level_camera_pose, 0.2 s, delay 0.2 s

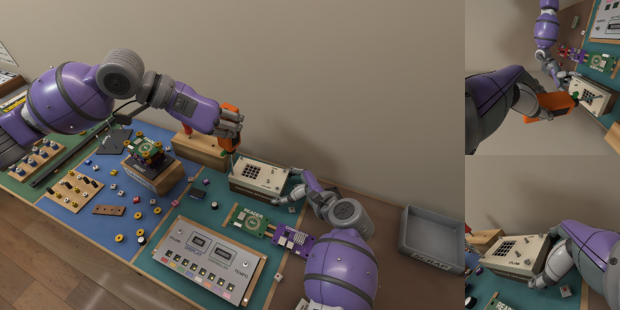R 85 593 416, -75 59 30, 37 0 93, 74, tips 15 3 125, 24 92 125, 6 91 126, -10 43 55. L -49 376 434, 46 71 54, -73 -4 68, 36, tips 16 -25 128, 22 -76 129, 1 -75 131, -17 -74 126. Base. Camera 630, -5 74 68, 100 7 0
R521648354425559530537500593074t500500500i500500500m500500500r500500500 L488594359546571554427496568036t500500500i500500500m500500500r500500500 B500500500

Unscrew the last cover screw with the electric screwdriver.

R521648354425559530537500593059t504547492i498474498m499476497 L488596359545572554427495568021t498461488i500513499m502514497r503516496
